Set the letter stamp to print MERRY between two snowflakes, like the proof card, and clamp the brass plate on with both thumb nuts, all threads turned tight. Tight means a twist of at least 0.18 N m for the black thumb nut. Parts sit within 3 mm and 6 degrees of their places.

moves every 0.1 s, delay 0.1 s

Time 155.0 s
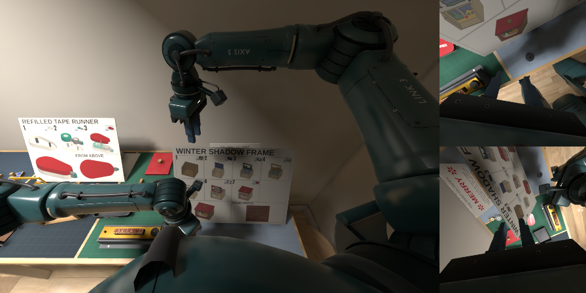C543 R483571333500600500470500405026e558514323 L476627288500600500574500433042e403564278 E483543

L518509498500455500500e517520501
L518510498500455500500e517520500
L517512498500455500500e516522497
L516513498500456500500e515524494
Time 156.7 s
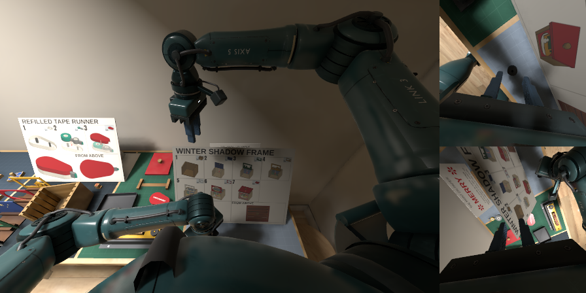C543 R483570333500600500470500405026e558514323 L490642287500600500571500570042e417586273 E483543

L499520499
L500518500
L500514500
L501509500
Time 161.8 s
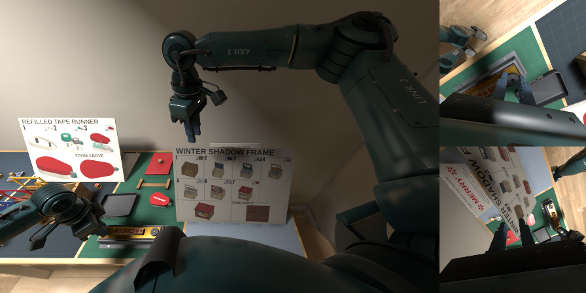C543 R483570333500600500470500405026e558514323 L403637292500600500429500571023e373566226 E483543

hold
L502500500
L502501501
L501502501
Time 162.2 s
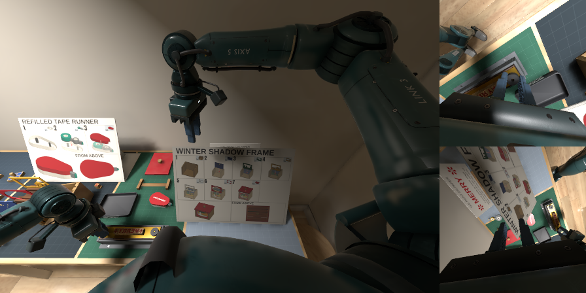C543 R483570333500600500470500405026e558514323 L403638292500600500429500571023e372566225 E483543

L500504501
L500505500
hold
hold
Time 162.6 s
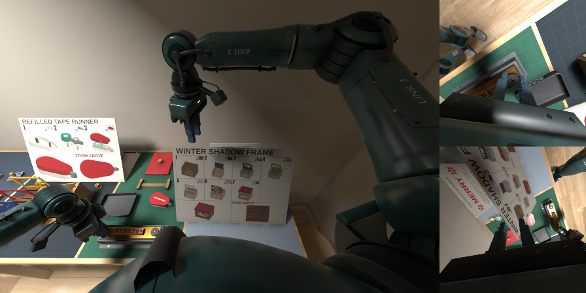C543 R483571333500600500470500405026e558514323 L403639292500600500429500571023e373567226 E483543

hold
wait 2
L501501500501525500500
L500502500501550500500e498494502
L500502500500561500500
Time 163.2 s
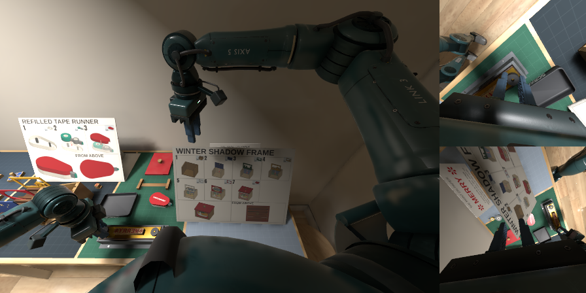C543 R483570333500600500470500405026e558514323 L403639292500600500447500585023e373566226 E483543

L500502500500561500500
L500502499500561500500
L500502499500562500500
L500502499500562500500
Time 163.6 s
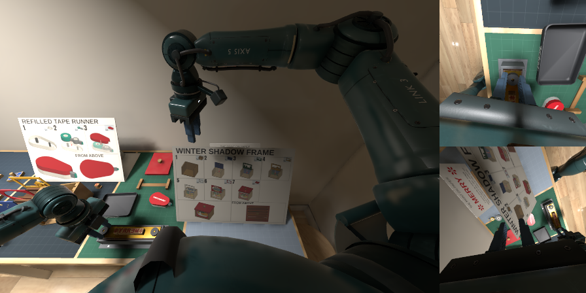C543 R483570333500600500470500405026e558514323 L403639292500600500532500595023e372564226 E483543

L500502499500562500500e498493502
L500501499500562500500
L500501499500561500500
L500501499500561500500
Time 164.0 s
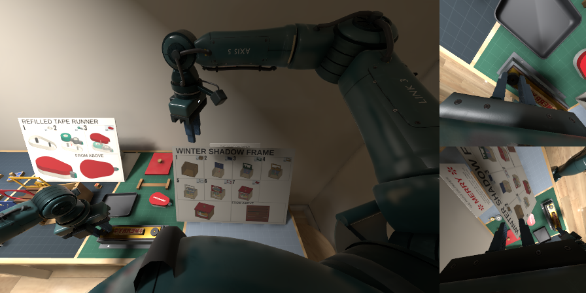C543 R483570333500600500470500405026e558514323 L403639292500600501590500544023e371562227 E483543

L500501499500561500500
L500501500500561500500
L500501500500560500500
L499501500500561500500e499494503
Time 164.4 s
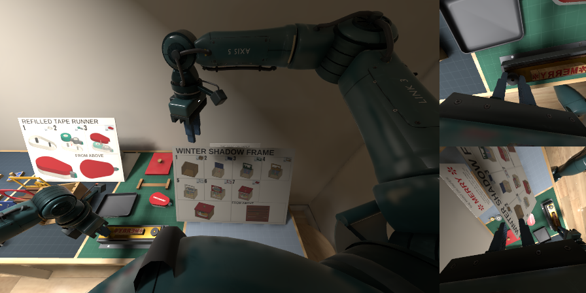C543 R483570333500600500470500405026e558514323 L403639292500600501591500458023e371561228 E483543

L499501500500561500500
L499501500500560500500
L499501500500561500500
L499501500500561500500
